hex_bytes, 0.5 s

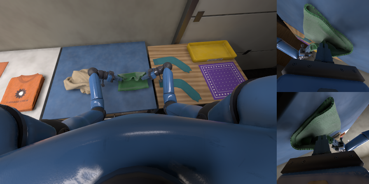R 42 710 431, -80 60 -8, -19 -38 -91, 3. L -157 709 419, 80 60 10, -38 37 85, 4. Base. Head -6 67. Camera 1570, 0 92 39, 100 0 0

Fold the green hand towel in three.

8B181486B7B5856394FFF8A87F587084E85CC5BEEC800800800800800
